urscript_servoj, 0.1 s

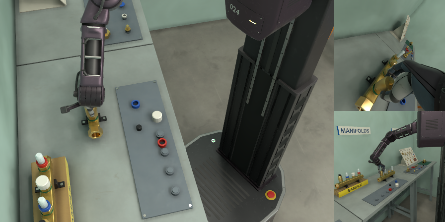R joints 80 22 -132 68 87 -80 164, 484 -235 114, 0 1 -100, -39 -92 -1, 32, tips 12 17 105, 20 61 105, 4 61 105, -8 36 47, -18 35 43. Torso joints 851. Base. Camera 786 499 1123, -38 -46 -80, -77 63 0
servoj([1.4047, 0.3764, -2.2982, 1.1834, 1.5248, -1.3971, 2.8710])
rq_move(154)
set_thumb([0.012, 0.017, 0.105])
set_index([0.020, 0.061, 0.105])
set_middle([0.004, 0.061, 0.105])
set_ring([-0.008, 0.036, 0.047])
set_little([-0.018, 0.035, 0.043])
set_torso([0.851])
set_base([0.000, 0.000, 0.0000])

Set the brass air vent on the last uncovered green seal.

servoj([1.4519, 0.4068, -2.3667, 1.3637, 1.3283, -1.3132, 2.7913])
rq_move(124)
set_thumb([0.012, 0.012, 0.105])
set_index([0.020, 0.066, 0.105])
set_middle([0.004, 0.066, 0.105])
set_ring([-0.008, 0.034, 0.049])
set_little([-0.018, 0.034, 0.045])
set_base([0.000, 0.000, -0.0005])
